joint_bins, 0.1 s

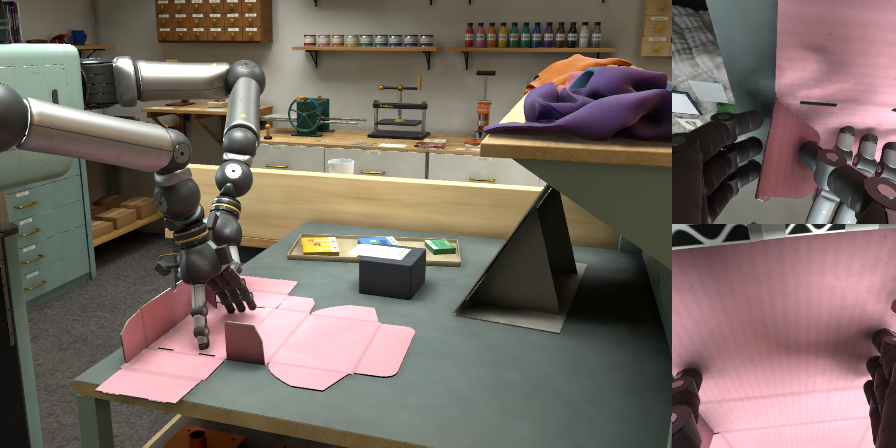R joints 91 19 -106 94 -65 -15 66, 581 -36 871, 29 8 -95, -14 99 4, 126, tips 0 -77 145, 23 76 146, 0 74 147, -23 74 147. L joints 93 47 -117 115 -29 4 -18, 484 54 891, 9 -63 -77, 99 14 0, 28, tips 0 21 142, 23 -25 145, 0 -25 145, -23 -25 145. Torso joints 735. Base. Camera 1223 -973 1352, -40 88 -26, 91 41 0

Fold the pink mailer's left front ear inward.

128 128 128 128 128 128 128 239 128 128 128 128 128 128 128 128 128 128 128 128 127 127 128 129 128 126 129 56 128 130 129 128 128 128 128 128 128 128 128 128 128 128 128 128
